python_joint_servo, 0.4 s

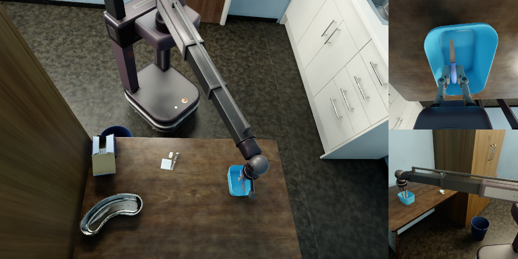R joints 23 230 228 0 -90 -158, 912 -369 834, 0 0 -100, -71 -70 0, 11. Torso joints 529. Camera 857 -799 1818, -24 41 -88, 73 68 12
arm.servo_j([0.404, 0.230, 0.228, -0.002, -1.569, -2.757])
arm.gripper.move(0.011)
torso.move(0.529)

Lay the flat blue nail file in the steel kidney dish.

arm.gripper.move(0.000)
torso.move(0.575)
